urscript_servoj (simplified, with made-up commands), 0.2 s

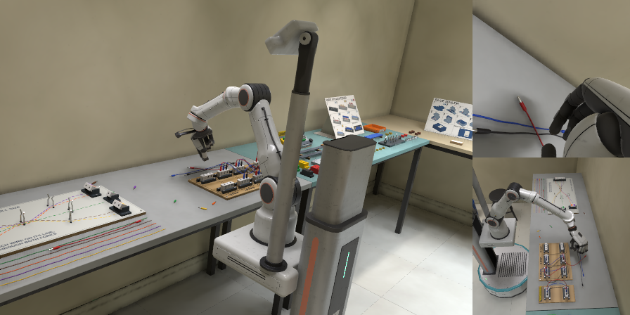R joints 14 30 89 -62 46 32, 705 -278 73, -21 -33 -92, 85 -53 0, 7, tips 25 46 155, 25 87 157, 9 62 105, -14 57 94, -30 55 85. Torso joints 414. Base. Camera -766 1263 785, 61 -73 -31, -74 -66 12
servoj([0.2384, 0.5287, 1.5527, -1.0744, 0.7990, 0.5632])
rq_move(243)
set_thumb([0.025, 0.046, 0.155])
set_index([0.025, 0.087, 0.157])
set_middle([0.009, 0.062, 0.105])
set_ring([-0.014, 0.057, 0.094])
set_little([-0.030, 0.055, 0.085])
set_torso([0.414])
set_base([0.000, 0.000, 0.0000])

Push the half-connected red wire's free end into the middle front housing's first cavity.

servoj([0.2899, 0.5551, 1.4964, -0.8876, 0.7268, 0.5418])
set_index([0.025, 0.086, 0.156])
set_middle([0.009, 0.062, 0.106])
